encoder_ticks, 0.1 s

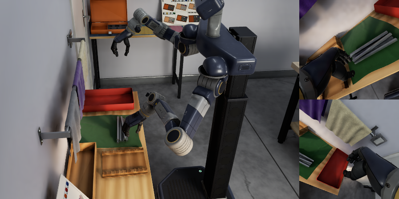R joints 66 90 -54 111 77 -95 40, 457 -267 356, 1 1 -100, 100 0 1, 34, tips 15 22 125, 21 71 126, 4 71 125, -12 72 122, -28 74 109. L joints 44 59 -108 116 17 -80 81, 423 80 70, 2 -5 -100, -100 1 -2, 32, tips 15 -23 124, 21 -71 126, 4 -71 125, -12 -71 122, -27 -73 109. Torso joints 595. Base. Camera 492 1303 1057, -11 -83 -54, -99 12 1
2795,3071,1430,3311,2922,962,2508,34,15,22,125,21,71,126,4,71,125,-12,72,122,-28,74,109,2545,2716,821,3370,2243,1141,2974,32,15,-23,124,21,-71,126,4,-71,125,-12,-71,122,-27,-73,109,595,0,0,2048

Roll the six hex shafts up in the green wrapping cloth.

2792,3015,1349,3395,2847,1003,2578,28,15,25,124,21,69,125,4,69,125,-12,71,122,-28,72,109,2573,2716,797,3390,2225,1141,2980,32,15,-23,124,21,-71,126,4,-71,125,-12,-70,122,-27,-73,109,594,0,0,2048
